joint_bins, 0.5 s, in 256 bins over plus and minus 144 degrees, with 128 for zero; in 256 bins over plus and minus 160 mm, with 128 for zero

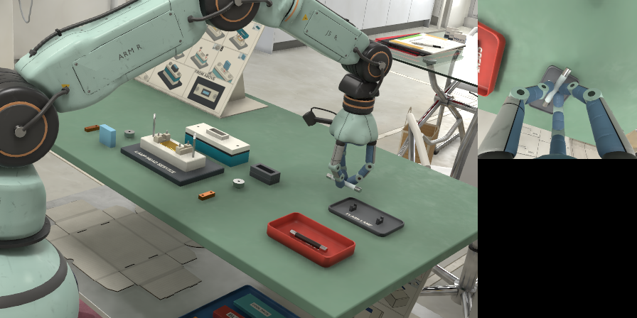R joints 15 48 59 3 63 -16, 608 -169 52, 1 -1 -100, 100 -1 1, 8, tips 0 -15 147, 8 7 145, -8 7 145. Torso joints 230. Base. Camera -503 -867 629, 68 61 -40, 70 -71 10

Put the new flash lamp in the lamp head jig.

118 116 146 126 122 139 0 128 128 128 128 128 128 128 128 128 128 128 128 128
